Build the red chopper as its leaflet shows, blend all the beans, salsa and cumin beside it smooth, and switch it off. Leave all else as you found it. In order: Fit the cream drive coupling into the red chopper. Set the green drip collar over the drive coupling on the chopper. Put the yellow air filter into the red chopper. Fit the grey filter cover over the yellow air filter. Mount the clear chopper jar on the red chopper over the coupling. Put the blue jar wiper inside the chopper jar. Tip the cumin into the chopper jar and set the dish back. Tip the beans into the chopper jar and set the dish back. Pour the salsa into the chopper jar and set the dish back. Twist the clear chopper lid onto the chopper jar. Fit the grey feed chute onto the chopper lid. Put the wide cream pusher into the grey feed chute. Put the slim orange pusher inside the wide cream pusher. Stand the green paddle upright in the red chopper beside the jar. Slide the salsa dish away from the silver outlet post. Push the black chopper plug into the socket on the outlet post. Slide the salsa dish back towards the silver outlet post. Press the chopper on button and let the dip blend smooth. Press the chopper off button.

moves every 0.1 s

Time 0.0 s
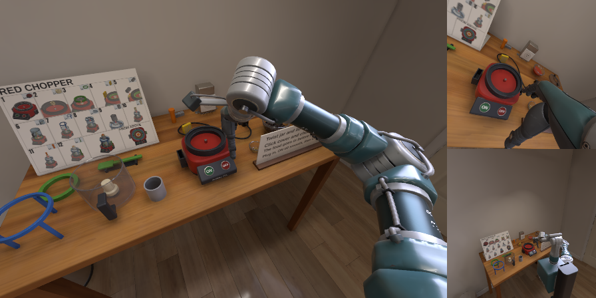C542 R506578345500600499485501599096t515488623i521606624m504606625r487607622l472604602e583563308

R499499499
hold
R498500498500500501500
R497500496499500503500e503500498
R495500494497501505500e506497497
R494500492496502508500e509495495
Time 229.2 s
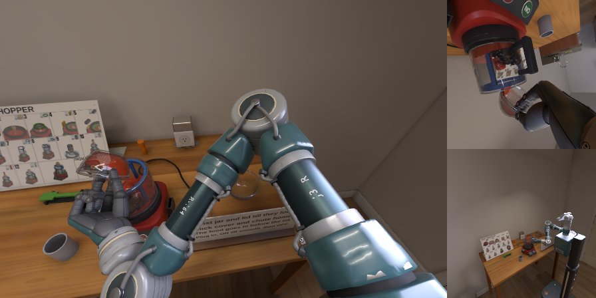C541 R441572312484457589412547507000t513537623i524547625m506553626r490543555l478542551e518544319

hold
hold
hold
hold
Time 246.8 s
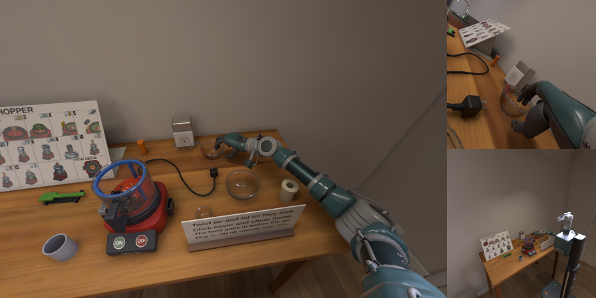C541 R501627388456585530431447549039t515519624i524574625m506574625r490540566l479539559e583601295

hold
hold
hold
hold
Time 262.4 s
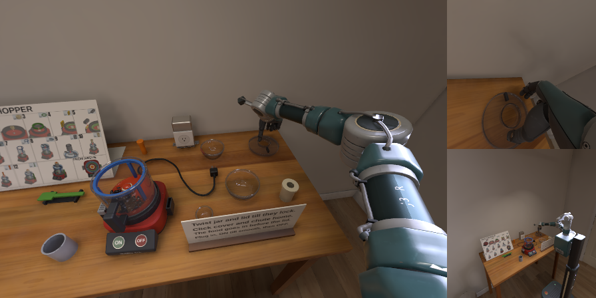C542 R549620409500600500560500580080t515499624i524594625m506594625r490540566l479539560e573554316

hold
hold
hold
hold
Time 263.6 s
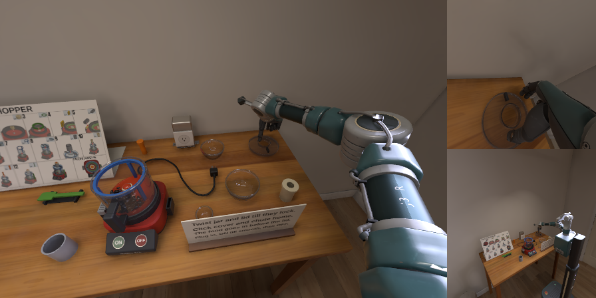C542 R549620409500600500560500580080t515499624i524594625m506594625r490540566l479539560e573554316

hold
hold
hold
hold
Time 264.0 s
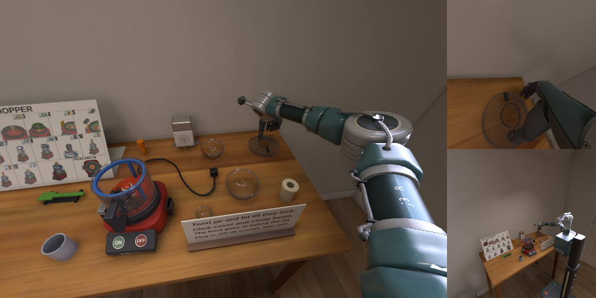C542 R549620409500600500560500580080t515499624i524594625m506594625r490540566l479539560e573554316

hold
hold
hold
hold
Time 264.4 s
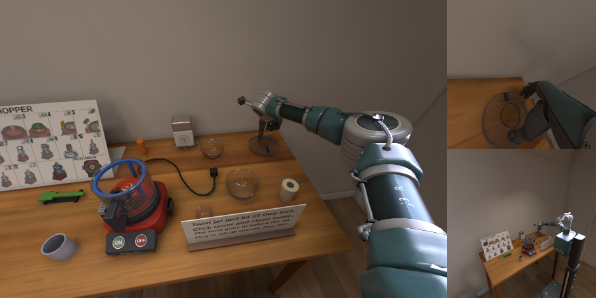C542 R549620409500600500560500580080t515499624i524594625m506594625r490540566l479539560e573554316

R500505498
R501512498
R501518498500501499500
R500520498
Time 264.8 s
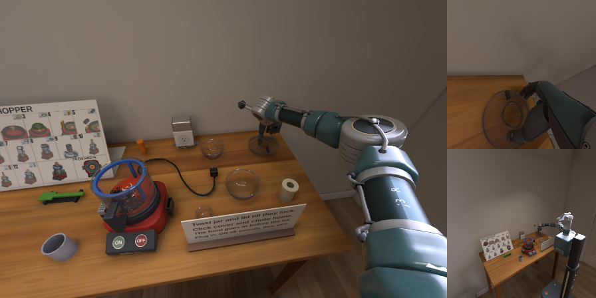C542 R550625409501600500561500580080t515499624i524594625m506594625r490540566l479539560e572556317

R499519498e494509502
R500516498e495507502
R499510499
R499507498
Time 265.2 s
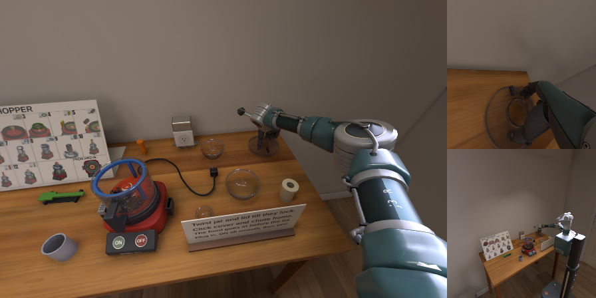C542 R550631409501600500561500579080t515499624i524594625m506594625r490540566l479539560e571559317

hold
hold
hold
hold
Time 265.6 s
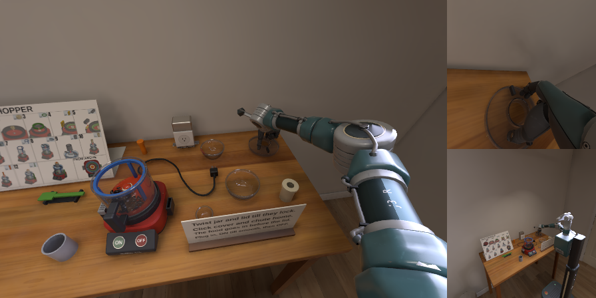C542 R550631409501600500561500580080t515499624i524594625m506595625r490540566l479539560e571559317

hold
Rt500505500i500494500m500496500
Rt500506500i500493500m500495500
Rt500506500i500493500
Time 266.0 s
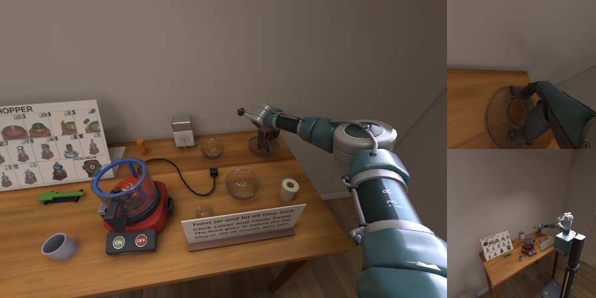C542 R550631409501600500561500580073t515502624i524588625m506592625r490540566l479539560e571559317

Rt500506500i500493500m500494500
Rt500506500i500494500m500495500
Rt500506500i500494500m500495500
Rt500506500i500499500m500495500
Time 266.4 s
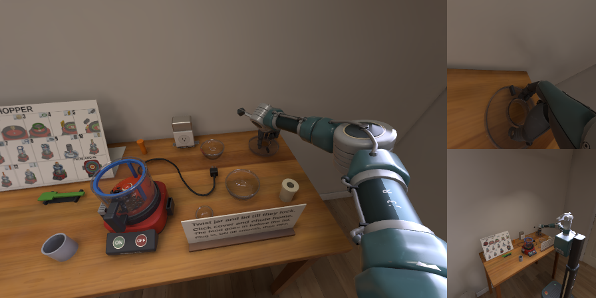C542 R550631409501600500561500579064t515506624i524583625m506587625r490540566l479539560e571560317

Rt500506500m500495500
Rt500506500m500495500
Rt500506500m500495500
Rt500506500m500495500
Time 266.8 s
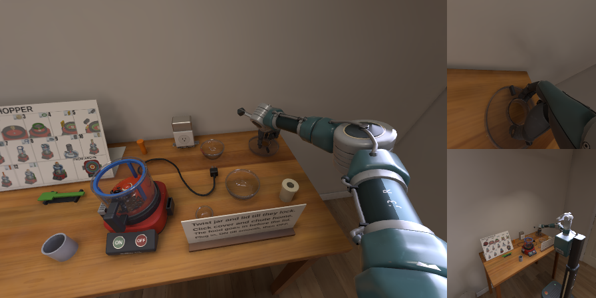C542 R550631409501600500561500579059t515509624i524583625m506583625r490540566l479539560e571560317

Rt500503500i500498500m500499500
Rt502525497i499487499m500489498r500500498l500500499
Rt504544489i498477497m499479495r500500497l501500497
Rt506556480i497471494m499473492
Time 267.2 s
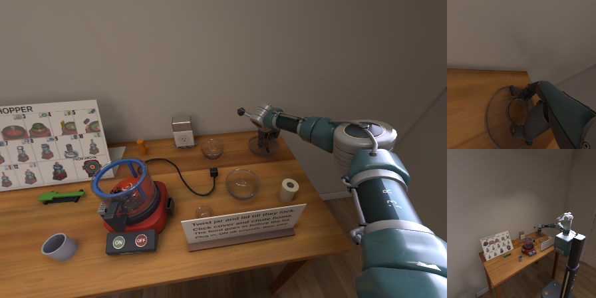C542 R550631409500600500561500579055t515511624i524581625m506582625r490540564l479539558e571559317

Rt505555479i497471493m499473491r500500497l501501497
Ri497470493m500472491r500500497l501500497
Rt506556478i498469493m500471491
Rt506557476i498468492m500470490r500500497l500500498
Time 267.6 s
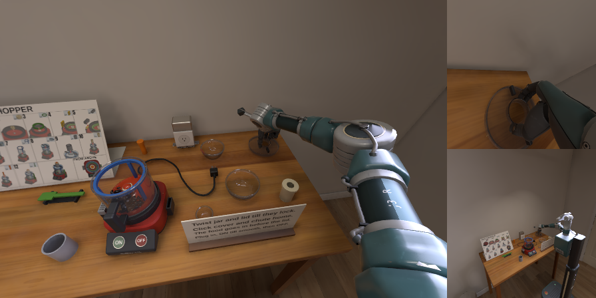C542 R550631409500600500561500579054t515512624i525581625m507581625r490540561l480539555e571559317

hold
R499497499i496467492m499469490r500501497l500501498
R499492499
R499481498t506558475i495467491l500501498
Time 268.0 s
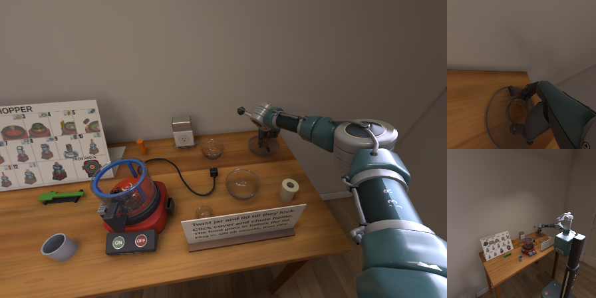C542 R550630409501600499561500579054t514512625i525580626m508581625r491541558l479540552e571559317

R498468497t507559475r499501498
R492457493501497500500
R484450487500492500500e511473494
R477445482500489500500r500502499l500501499
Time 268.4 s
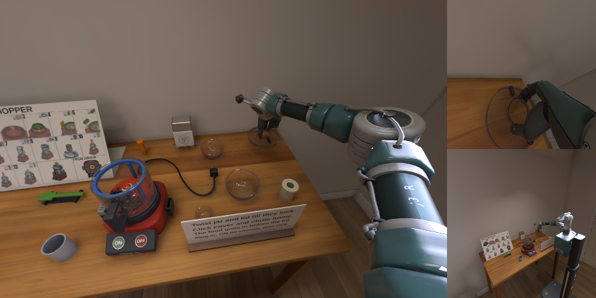C541 R546612406500600500556500583054t514512625i524580626m508581625r490541556l479541551e574551314

R473443479500487500500
R471444477500487500500
R471444477500487500500
R470446477500487500500e503476493
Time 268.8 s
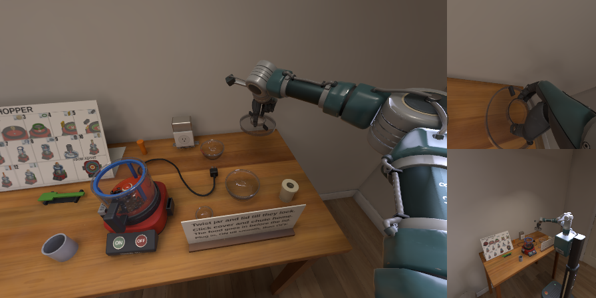C541 R534590397500600501540499592054t514512625i524580626m508581625r490543556l478542550e578541311

R469449476499486500500e500476494
R466455473499485499500e499480495
R462463470500484500500e499485496
R457474467500481500500e499489497
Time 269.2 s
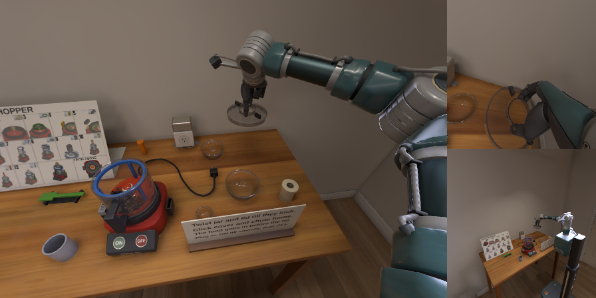C541 R520573387500600501520499598054t514512625i524580626m508581625r490543556l478542550e579532309

R454483465499477500500e498494499
R451491462499475500500e496496501
R448497461500475500500e494498502
R447499459500475500500e490500505
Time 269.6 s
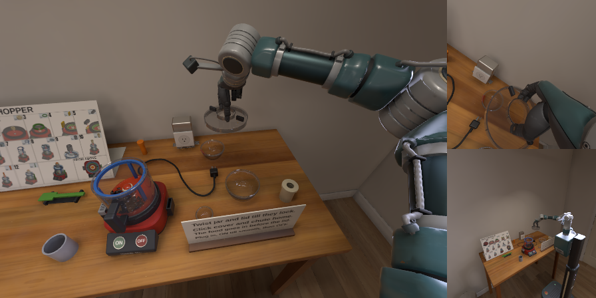C541 R503570375501600500490500599054t514512625i524580626m508581625r490543556l478542550e577529309

R446500459500475500500e487499506
R447500459500475500500
R446500459499475500500
R447500459499475500500
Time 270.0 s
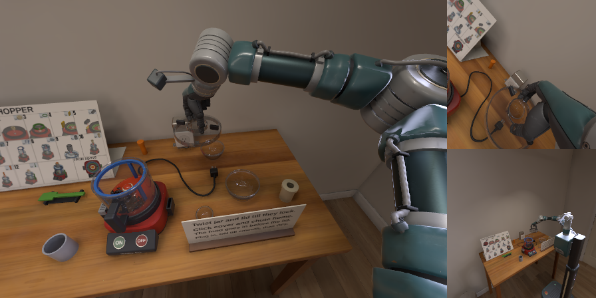C541 R479570357501600500452500588054t514512625i524580626m508581625r490543556l478542550e571529312

R448501460499475500500e476501509
R448502460500475500500e473500509
R448503460500476500500e470501509
R447505459500476501500e466506510
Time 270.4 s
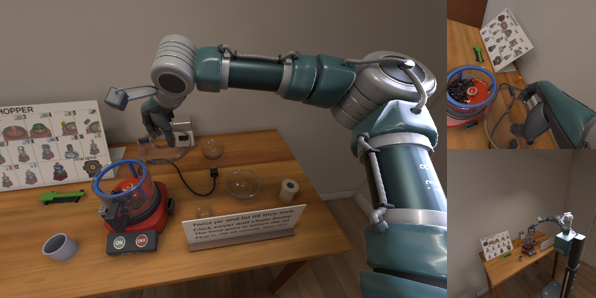C541 R461571344501600500428501569054t514512625i524580626m508581625r490543556l478542550e559529316

R447508459500475501500e463507509
R450509461500477500500
R455509465500480500500
R466507473499484500500
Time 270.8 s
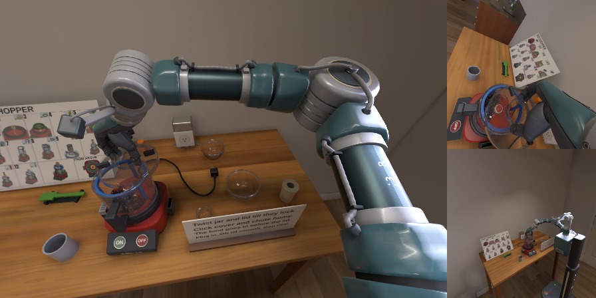C541 R441574329501600500410501543054t514512625i524580626m508581625r490543556l478542550e544531319

R478505482499489501500
R489502490500494501500
hold
R499499498
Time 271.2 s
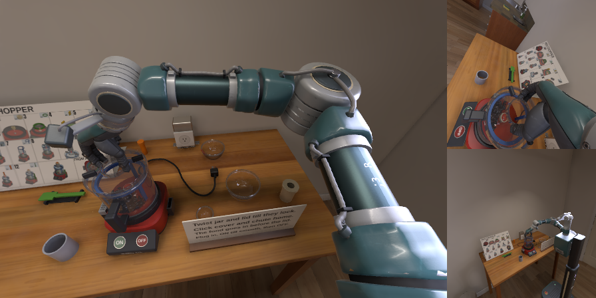C541 R435576324500600500406500533054t514512625i524580626m508581625r490543556l478542550e539533320

hold
hold
hold
hold
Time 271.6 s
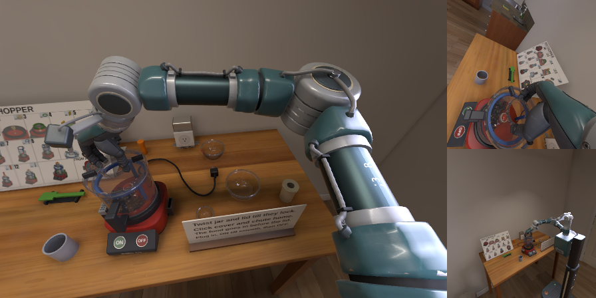C541 R435576324500600500406500533054t514512625i524580626m508581625r490543556l478542550e539534320

hold
R500500499
hold
hold
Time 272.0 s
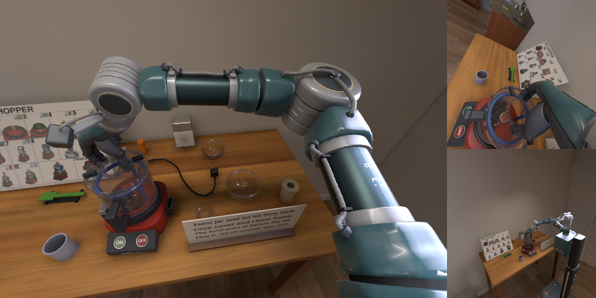C541 R435576324500600500406500533054t514512625i524580626m508581625r490543556l478542550e539534320

R499500498
hold
hold
hold
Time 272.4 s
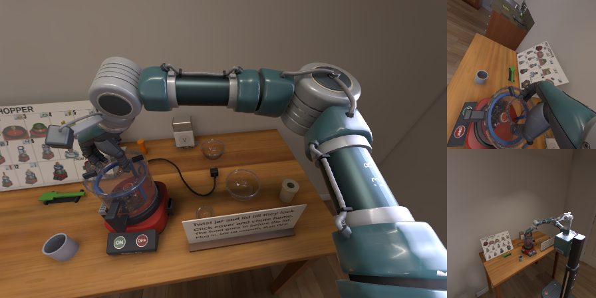C541 R435576324500600500406500533054t514512625i524580626m508581625r490543556l478542550e539534320

hold
hold
hold
hold
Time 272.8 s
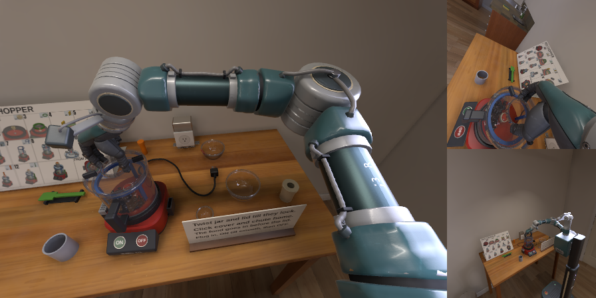C541 R435576324500600500406500533054t514512625i524580626m508581625r490543556l478542550e539534320

hold
hold
hold
hold
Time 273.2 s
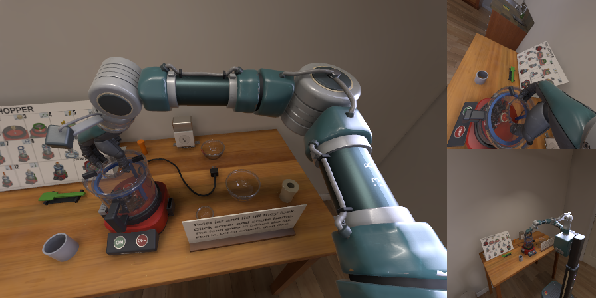C541 R435576324500600500406500533054t514512625i524580626m508581625r490543556l478542550e539534320

hold
hold
hold
hold
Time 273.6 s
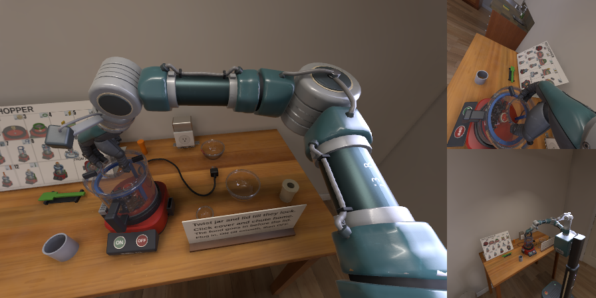C541 R435576324500600500406500533054t514512625i524580626m508581625r490543556l478542550e539534320

hold
hold
hold
hold
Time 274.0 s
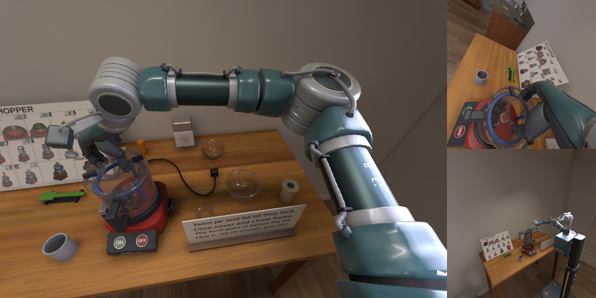C541 R435576324500600500406500533054t514512625i524580626m508581625r490543556l478542550e539534320

hold
hold
hold
hold
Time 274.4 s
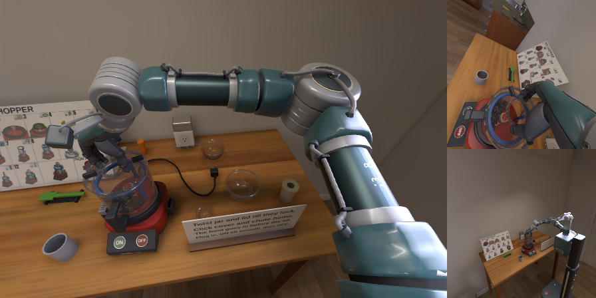C541 R435576324500600500406500533054t514512625i524580626m508581625r490543556l478542550e539534320

hold
hold
hold
hold
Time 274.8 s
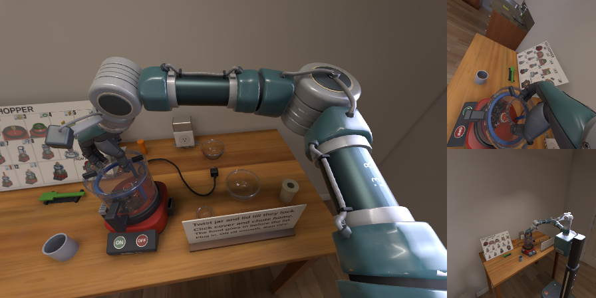C541 R435576324500600500406500533054t514512625i524580626m508581625r490543556l478542550e539534320

hold
hold
hold
hold
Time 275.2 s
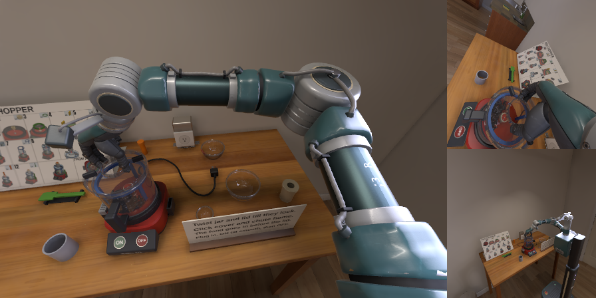C541 R435576324500600500406500533054t514512625i524580626m508581625r490543556l478542550e539534320

hold
hold
hold
hold
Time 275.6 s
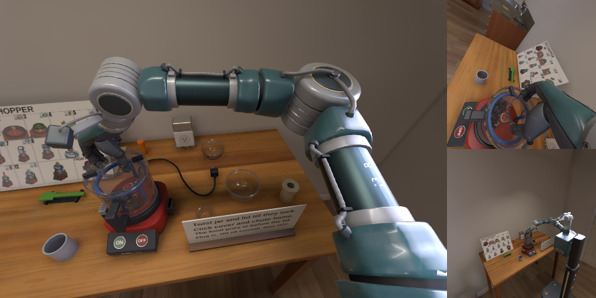C541 R435576324500600500406500533054t514512625i524580626m508581625r490543556l478542550e539534320

hold
hold
R499503499500502500500
R500507499499503500500
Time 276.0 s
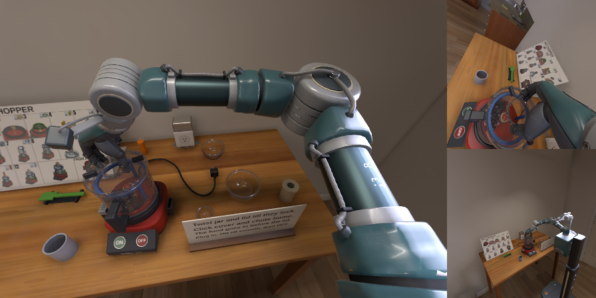C541 R435577324500600500406500535054t514512625i524580626m508581625r490543556l478542550e539534320

R500509498
R500507499500501500500
R499504499
hold
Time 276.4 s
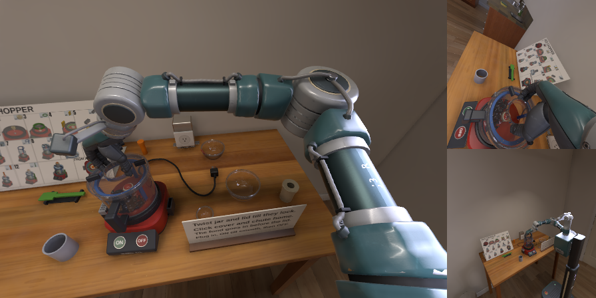C541 R435579324500600499407500536054t514512625i524580626m508581625r490543556l478542550e540535320

hold
hold
hold
R499502499
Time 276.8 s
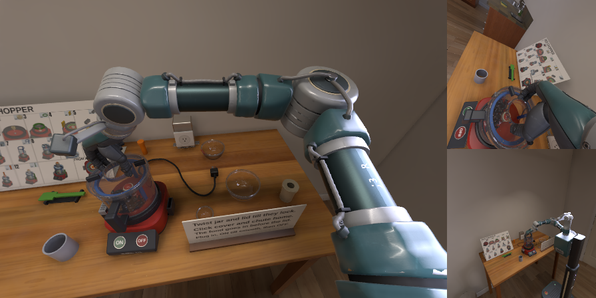C541 R435580324500600499407500536054t514512625i524580626m508581625r490543556l478542550e539535320

R499504499
R499506498
R500505498
R499503498
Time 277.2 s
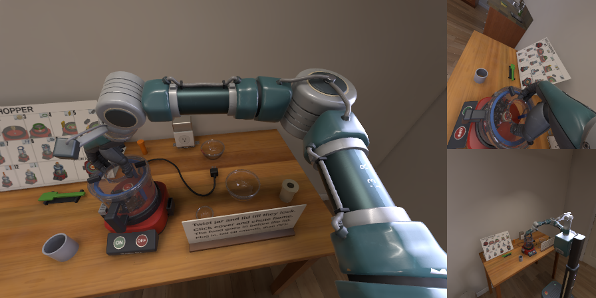C541 R435581324500600500407500536054t513512624i524580625m507581625r490543556l478542550e539536320

hold
hold
R499504497500505500500
R498504496500510500500e497492498
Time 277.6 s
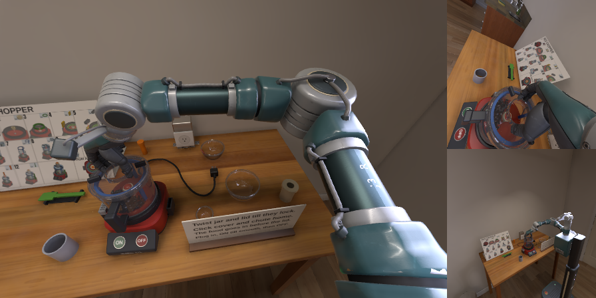C541 R434581324499600500408500540054t511512624i524580625m508581625r490543556l478542550e539536320

R498504497500513499500
R498504498500514499500
R499504498500514499500t515559475m497468489
R500504499499514500500
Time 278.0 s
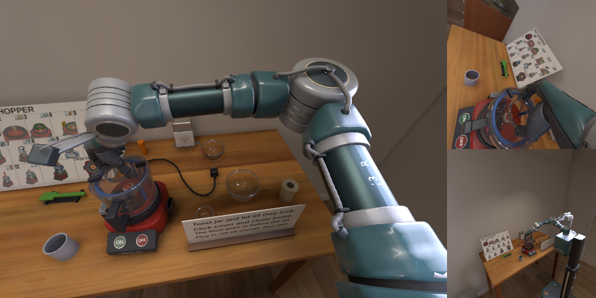C541 R434581324499600500417499555052t504512623i525578625m508582625r490543556l478542550e537532319

R500504500499515499500t520559475i496470492m497467489
R500504500499515499500
R500504500500515499500t522559475
R500504499500515499500
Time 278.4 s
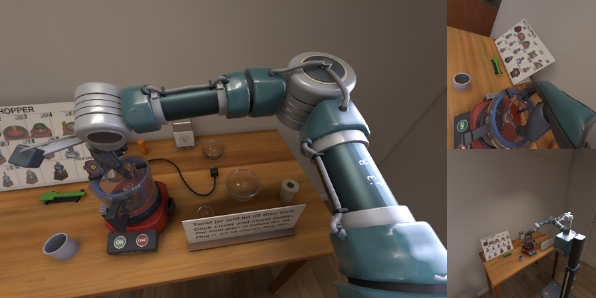C541 R434581324499600500427499569052t502512623i526577625m510582625r490543556l478542550e535530319

R500504499499516499500t525559474i495470491m495467488
R500504499499516499500
Rt527559473e491494497
R501504499499507498500
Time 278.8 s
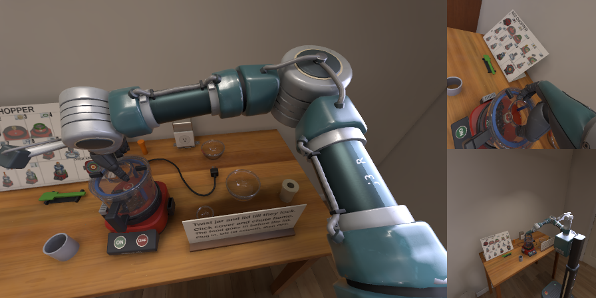C541 R434581324499600501437499578052t503512623i527577625m508582625r490543556l478542550e532527317

hold
R501504499499504499500
hold
hold
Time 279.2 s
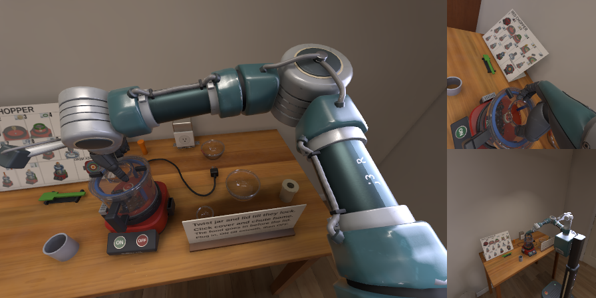C541 R434581324499600501437499578052t504512623i527577625m507582625r490543556l478542550e532527317

Rt526560473i494469490
hold
hold
hold
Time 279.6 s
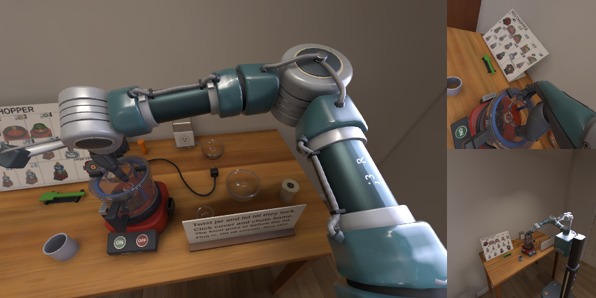C541 R434581324499600500437499578052t504512624i526577625m507582625r490543556l478542550e532527317

hold
hold
hold
hold
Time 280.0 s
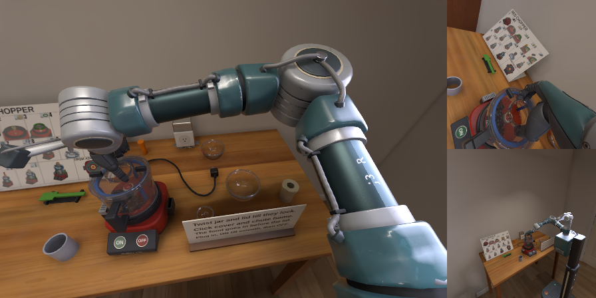C541 R434581324499600500437499578052t504512624i526577625m507582625r490543556l478542550e532527317

hold
hold
hold
hold
